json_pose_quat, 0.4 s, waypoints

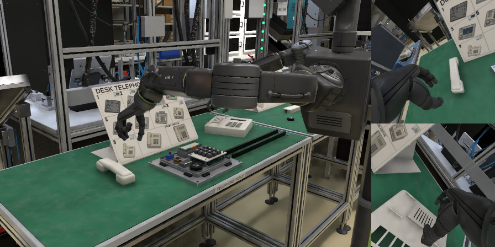R 613 -299 80, 0 0 -100, 98 19 0, 34, tips 13 8 94, 13 71 95, 5 37 62, -8 34 55, -18 33 50. L 542 399 171, -1 -2 -100, -97 -26 1, 31, tips 13 -17 104, 20 -61 105, 5 -62 105, -8 -34 56, -18 -33 50. Base. Camera -105 1139 506, 51 -81 -29, -85 -53 0
{"right": {"position": [0.613, -0.299, 0.080], "rotation": [0.001, 0.637, 0.771, 0.000], "gripper": 0.034, "thumb": [0.013, 0.008, 0.094], "index": [0.013, 0.071, 0.095], "middle": [0.005, 0.037, 0.062], "ring": [-0.008, 0.034, 0.055], "little": [-0.018, 0.033, 0.050]}, "left": {"position": [0.542, 0.399, 0.171], "rotation": [0.011, 0.792, -0.610, 0.003], "gripper": 0.031, "thumb": [0.013, -0.017, 0.104], "index": [0.020, -0.061, 0.105], "middle": [0.005, -0.062, 0.105], "ring": [-0.008, -0.034, 0.056], "little": [-0.018, -0.033, 0.050]}, "base": [0.000, 0.000, 0.000]}

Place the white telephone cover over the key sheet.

{"right": {"position": [0.612, -0.300, 0.071], "gripper": 0.024, "thumb": [0.013, 0.012, 0.092], "index": [0.013, 0.066, 0.093], "little": [-0.017, 0.033, 0.050]}, "left": {"gripper": 0.032, "ring": [-0.009, -0.034, 0.055]}}
